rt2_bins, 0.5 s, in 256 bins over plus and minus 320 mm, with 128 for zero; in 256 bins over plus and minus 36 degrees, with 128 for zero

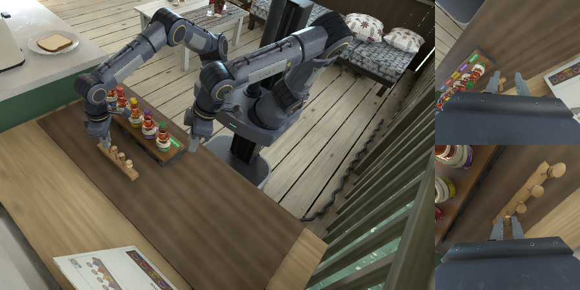R 645 -145 868, 0 0 -100, 70 71 0, 18. L 514 128 1000, 15 -14 -98, 70 72 0, 34. Base. Camera 888 457 1577, -55 -35 -75, -66 74 13

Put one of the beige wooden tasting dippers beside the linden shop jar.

0 126 128 148 128 128 130 228 128 128 128 128 128 128 177 128 128 128
